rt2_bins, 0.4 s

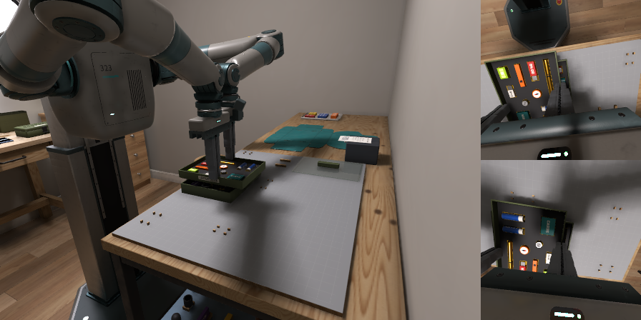R 456 -28 895, 0 0 -100, 0 -100 0, 3. L 418 135 894, 0 1 -100, 1 100 1, 3. Base. Camera 838 -605 1180, -43 84 -34, 89 45 -4

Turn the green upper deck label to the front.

0 121 125 134 128 128 108 255 133 128 134 128 128 109 255 128 128 128
